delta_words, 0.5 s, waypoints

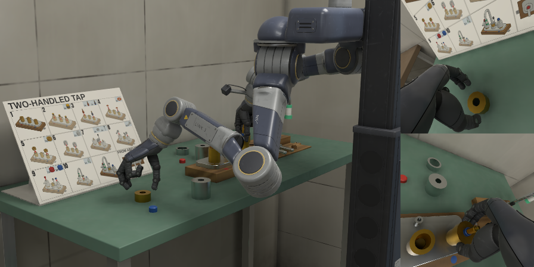R 146 384 1797, 0 100 0, -21 0 98, 38, tips 14 20 124, 24 73 125, 6 73 125, -10 43 56, -22 42 51. L -161 442 1434, 0 100 0, 98 0 -18, 59, tips 15 -10 124, 24 -83 125, 7 -84 125, -10 -40 66, -21 -39 59. Base. Camera 487, 0 20 98, 100 0 0

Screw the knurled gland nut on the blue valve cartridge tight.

R right 0 tipaway 0 open 10t500495500i500505500m500505500r500499500l501499501 L right 1 up 1 away 1 tipaway 0 close 1t500500500i500500500m500500500r500500500l500500500 B500500500
